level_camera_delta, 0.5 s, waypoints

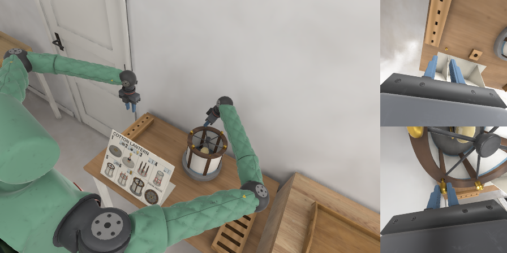R 210 944 916, -29 94 18, -53 0 -85, 17. L -241 900 945, 0 100 0, 89 0 -45, 30. Base. Camera 1981, 8 73 68, 99 -11 0

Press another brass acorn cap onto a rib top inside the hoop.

R500508500500500500484 L500500500 B500500500
